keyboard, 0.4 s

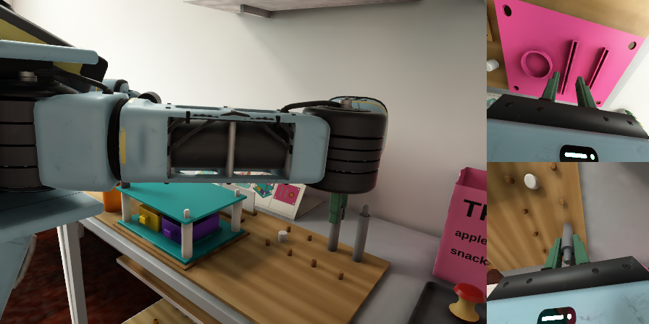R 226 320 668, 1 100 0, 63 0 77, 21. L -287 343 1021, 0 100 0, -77 0 64, 32. Base. Camera 417, 1 29 96, 100 -5 0

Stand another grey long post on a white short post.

R> a1 r59 x9
